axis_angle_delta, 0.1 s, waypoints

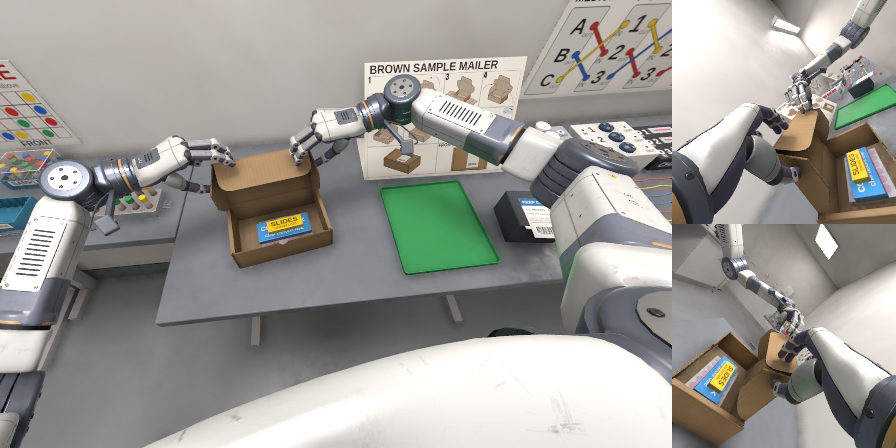R 576 -115 193, 17 57 -81, -11 82 56, 37, tips 14 22 124, 23 74 125, 7 74 124, -9 40 63, -21 40 57. L 587 71 200, 17 -69 -70, -11 70 -71, 64, tips 14 -5 124, 23 -84 125, 7 -84 125, -10 -40 65, -22 -40 57. Base. Head -19 55. Camera 118 -23 613, 55 -18 -82, -32 -95 0

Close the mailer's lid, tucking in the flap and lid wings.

right position: -0.1 0.2 -0.3; rotation: 1.00 -0.08 0.00 2.1; gripper: 4.5; thumb: 0.0 -0.6 0.1; index: 0.0 0.3 0.0; middle: 0.0 0.3 0.1; ring: 0.0 0.0 0.2; little: 0.0 0.0 0.2
left position: 0.3 -0.3 0.0; rotation: -0.51 0.55 0.66 8.3; gripper: 7.1; thumb: 0.3 0.5 0.0; index: 0.0 -0.3 0.0; middle: 0.0 -0.3 0.0; ring: 0.0 0.0 0.0; little: 0.0 0.0 0.1
base: 0.0 0.0 0.0
head: 0.2 -0.1
